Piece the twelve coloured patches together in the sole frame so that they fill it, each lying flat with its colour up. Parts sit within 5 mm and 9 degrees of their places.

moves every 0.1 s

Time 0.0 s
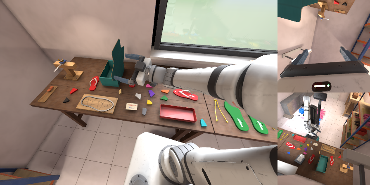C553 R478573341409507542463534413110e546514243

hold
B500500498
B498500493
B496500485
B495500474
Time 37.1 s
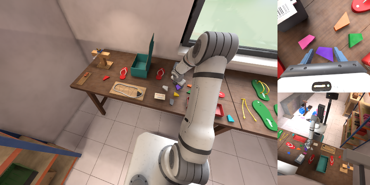C553 R588669394535590526559500419070e557543322

R500503500
R500501500
hold
R500499500500500500477
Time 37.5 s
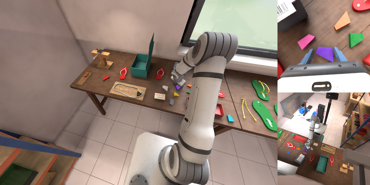C553 R588669394535590526559500419066e557543322

hold
R500500500
hold
hold
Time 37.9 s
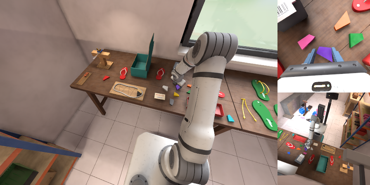C553 R588669394535590526559500419053e557543322

hold
hold
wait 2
R500497500
R500493500
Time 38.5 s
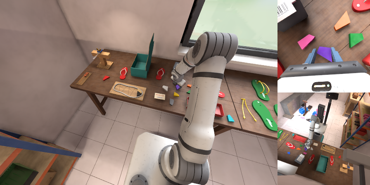C553 R588669394535590526559500419050e557543322

R499485499
R497479497501501501500
R487474492503502505500
R476472486505503510500
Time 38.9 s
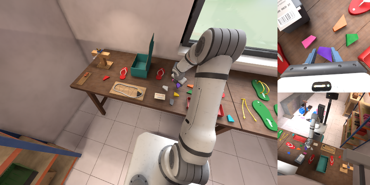C553 R586661393533591527558503419050e555538316

R463473480507504514500
R453478477508506517500
R446484476508506518500
R443488477508506517500
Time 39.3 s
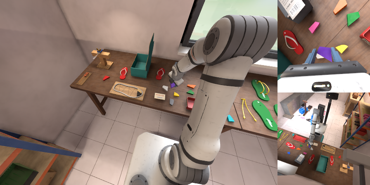C553 R568652384515592536549525416050e551528302

R441491480506506516500
R439494483504507514500
R438497487502507512500
R437499490500506510500
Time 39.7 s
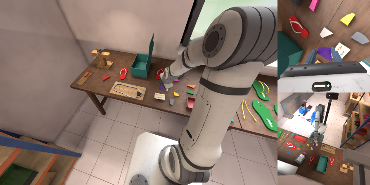C553 R543649377501591541534539414050e544523294

R437501494497506508500
R437504496495507505500
R439507500492509500500
R443509503490510494500
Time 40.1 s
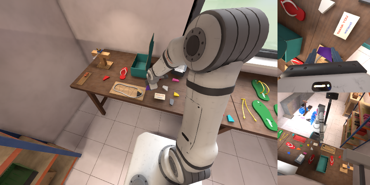C553 R518650376499593535522535409050e533524296

R449511506487510487500
R456512506486511482500
R465512506487510480500
R474512505488508480500
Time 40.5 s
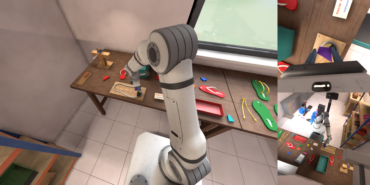C553 R499655378525596516513513402050e516536307

R483513504491506484500
R489513503494505488500
R495510501497502493500
R498507500498501497500
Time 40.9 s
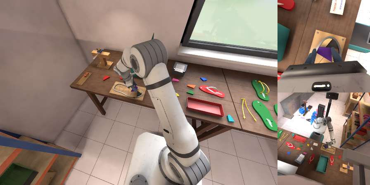C553 R494660379543590504507501400050e506547316

R500503500499500499500
R500501500
hold
hold
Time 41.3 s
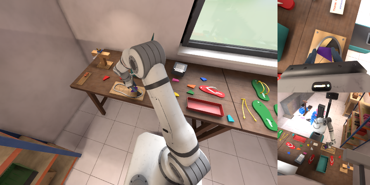C553 R494661379543590503507500400050e505548316

hold
R499503501500501500500
R499506501500502500500
R499507501500502500500
R501506500
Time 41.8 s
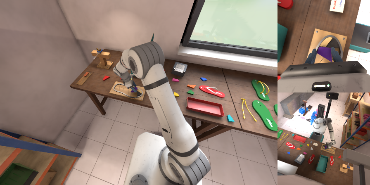C553 R493663380543590502505500400050e504550317

R501506499501502500500
R502506499
R501505500500501500500
R501504500
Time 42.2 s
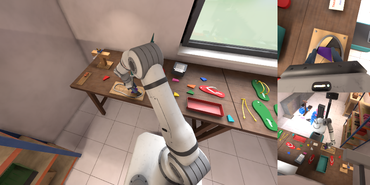C553 R494665380543590502503500400050e504551318

R500504500
hold
hold
R500500500500500500517
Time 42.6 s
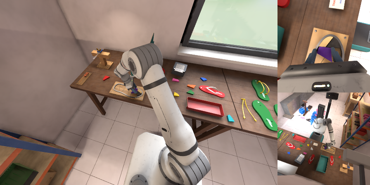C553 R494666380543590502503500400050e504551319

hold
hold
hold
hold
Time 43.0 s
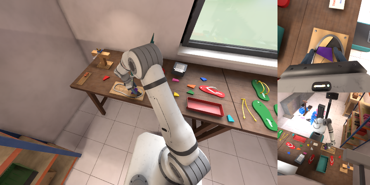C553 R494666380543590502503500400067e504551319

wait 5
R500494500
R502488499500499501500
R509484496499495504500
R518484493499489508479
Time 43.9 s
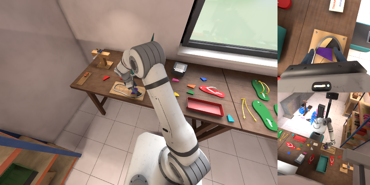C553 R495662379541591502506500400067e506548317

R528486491499483511500
R536488488499478513500
R543491485500474513500
R548494483501472512500
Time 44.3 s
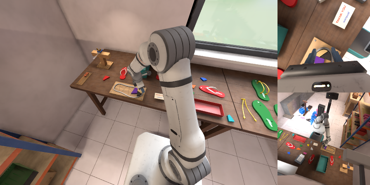C553 R509658374523597511535503406047e521534308

R551496482501471509500
R553497481500470505500
R555498480498471502500
R556499479496472500500
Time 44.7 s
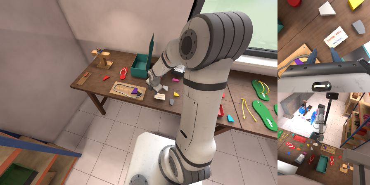C553 R531656366507598518570508429046e536526299

R556501479494472499500
R555503478491473499500
R550505479490476499500
R543507482490479500500
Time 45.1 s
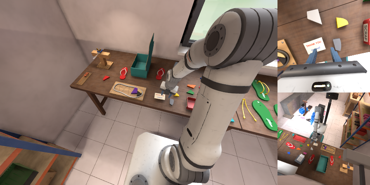C553 R554657357502600510591502458046e548524296

R533509486492484501500
R524510490494488501500
R515509494496493500500
R508506497498496500500
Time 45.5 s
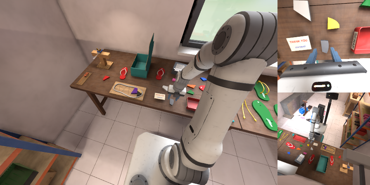C553 R565661353500600501597500475046e554526300

hold
hold
R500500500
hold
hold
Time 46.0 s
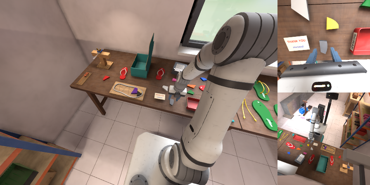C553 R566662352500600500597500477046e554527300

R500507501
R500514502500500500497
R500518502
R500516501500500500493
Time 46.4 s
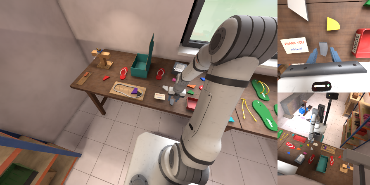C553 R566667353500600500597500477043e555529304

R500511500
R501506500
R500503500
hold
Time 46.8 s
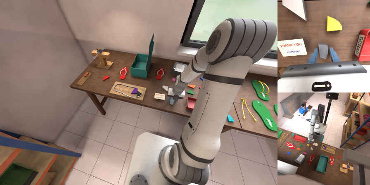C553 R566670353500600500597500477039e556531307

R500500500
R500500500500500500484
hold
hold
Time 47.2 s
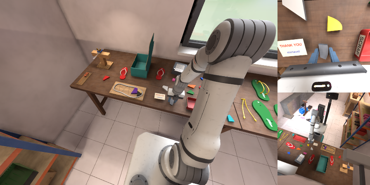C553 R566670353500600500597500477032e556531307

hold
hold
hold
hold
hold
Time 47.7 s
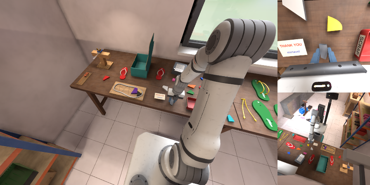C553 R566670353500600500597500477026e556531307

R500496500
R500492500
R500485500
R498480500502501500500
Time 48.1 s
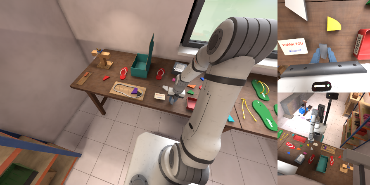C553 R566667353500600500597500477026e555529305

R490473503507505499500
R480471506513509499500
R468472510518514500500
R460476513520517503500
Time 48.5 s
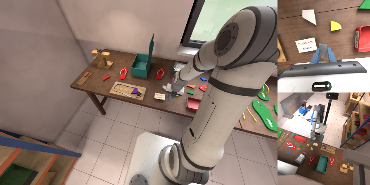C553 R558656356502599517594504465025e549522292

R453482513519520507500
R449487513515521511500
R447491512509522514500
R446493512505522515500
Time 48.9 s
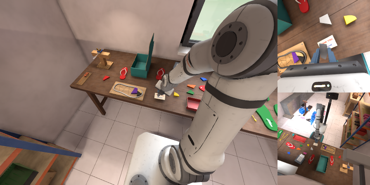C553 R538650361498593537578525442026e542519285

R445497510501522515500
R444500509497523515500
R445504508492523513500
R447507508489523511500
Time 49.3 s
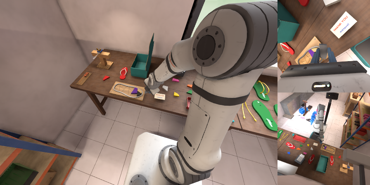C553 R515649365491593536549536420026e535521289

R450510506485523507500
R454513504482523504500
R462515503481520500500
R470516502482516497500
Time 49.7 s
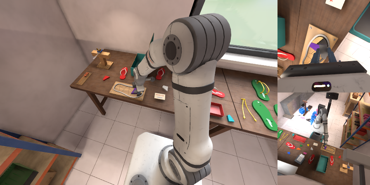C553 R496654367494599516518517403026e524528299

R479516501486512496500
R486516500490508497500
R494512499494504499500
R498508500
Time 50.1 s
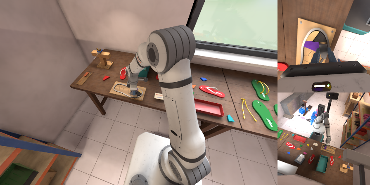C553 R490661367500600500506500400026e518535308

R500504500500500500500
hold
R500500500
hold
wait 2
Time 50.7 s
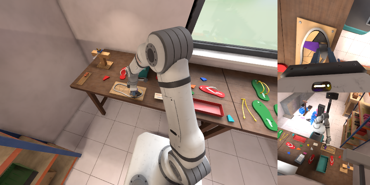C553 R490662368500600500506500400026e517536309

R500502500
R500505501500501500500
R500507501
R500506500
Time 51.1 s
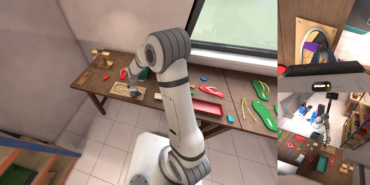C553 R490664368500600500505500400026e517537310

R500505499
R501504500
R501503500
hold
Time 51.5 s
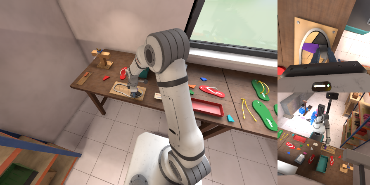C553 R490665368500600500505500400026e516538311

hold
R499500500500501500511
hold
R500500500500500500500
hold
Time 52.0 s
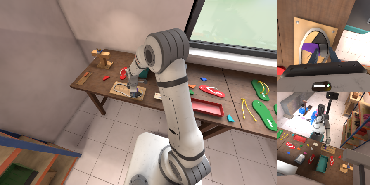C553 R490665368500600500504500400036e516538311

hold
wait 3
R500494500
R501487500
R508480498503500501500
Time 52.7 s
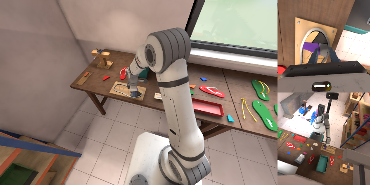C553 R490663368500600500504500400037e517537310

R518477496507499502532
R532477493511499503500
R543480491514499503500
R554484488515499502500
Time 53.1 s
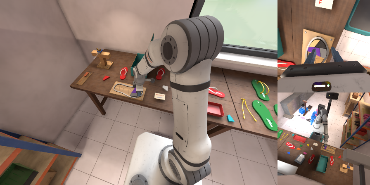C553 R502654365496599515505515401057e526527298

R559487486514500501500
R562489485512501500500
R563491485510502498500
R564493484508503497500
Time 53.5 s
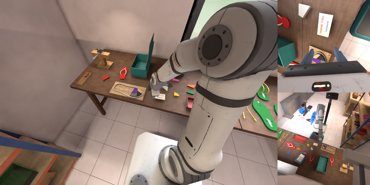C553 R527649359496595532504532405069e539519285

R564495484505504496500
R565496483503505495500
R566497483502505495500
R566498482501506495500
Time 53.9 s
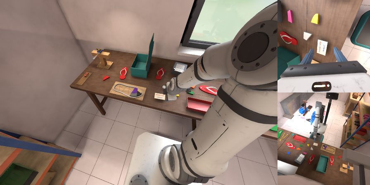C553 R553647352503592538501538408069e546517276

R567498482500507494500
R567500482499507494500
R568500482498507494500
R569501481497507494500
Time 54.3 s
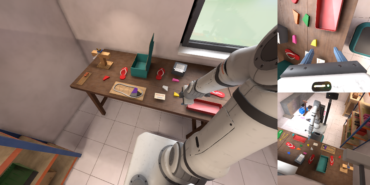C553 R580647344514592537495538408069e552516273

R568502480496507494500
R568503480496506495500
R568503480495505495500
R568503480494505494500
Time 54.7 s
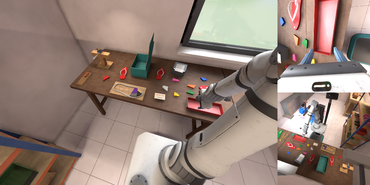C553 R607648336523592531490534406069e561518275

R568504480493505494500
R568506480491504494500
R567507479490503494500
R567508479488502493500
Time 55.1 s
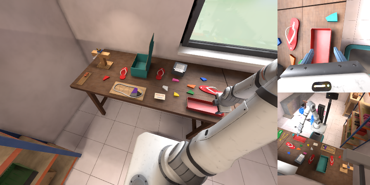C553 R634651327532593519487524404069e573522279

R565510479487502493500
R559512482487502494500
R550513484487501495500
R538513488489500495500
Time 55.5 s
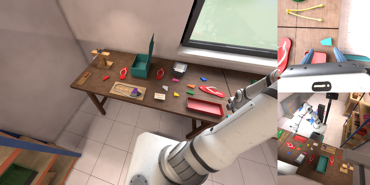C553 R657656319539592502487507401069e587529284

R527514492492500496500
R516512496
R507508498498501499500
R502503500
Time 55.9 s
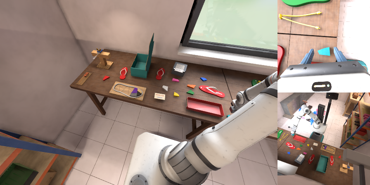C553 R665660316542591495487501401069e593534287

hold
hold
hold
hold
R502508501500499500500
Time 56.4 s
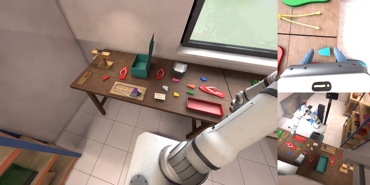C553 R665661317542591495486500401069e593534287

R504515501500499500497
R504518501500499500500
R503516501
R501511501500500500496
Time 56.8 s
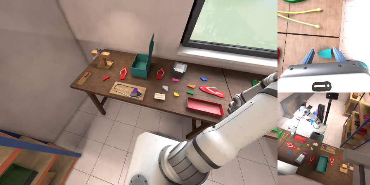C553 R667667317542591495488500401066e598538290

R500507500500500500500
R500503500
hold
R500500500
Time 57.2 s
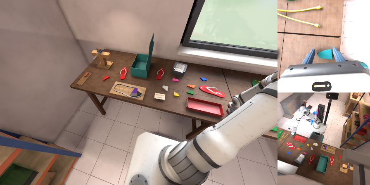C553 R667669317542591495488500401062e599539290

R499500500500500500479
hold
hold
hold
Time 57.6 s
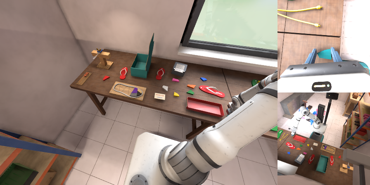C553 R666669317542591495488500401048e599539290

hold
hold
hold
hold
R500497500
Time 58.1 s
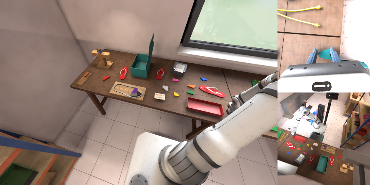C553 R666669317542591495488500401043e599539290

R500492500
R499484500
R496477501501499500500
R486471506503497501500
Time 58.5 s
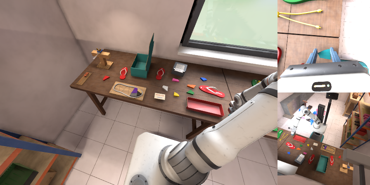C553 R666665317542591495488500401043e595536288

R475467511505496501500
R460468517507493502500
R449472521508491503500
R443477524508489504500
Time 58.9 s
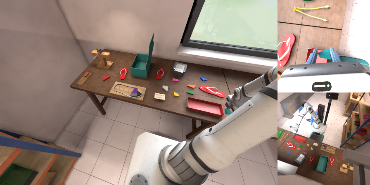C553 R651650324540591508497510401043e581526282

R440482525508488504500
R439487525507487504500
R438489525506487504500
R438491526505486505500
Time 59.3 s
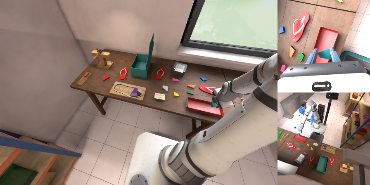C553 R626644334533592523514520403043e566519276

R437492526504486505500
R437494525503485504500
R436495525502485503500
R436497524502484503500
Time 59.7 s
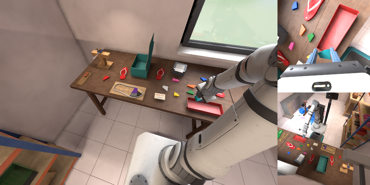C553 R600641345522592533533525409043e556517273

R436497525502484503500
R436499524501484503500
R436499524500484502500
R436500524500484502500
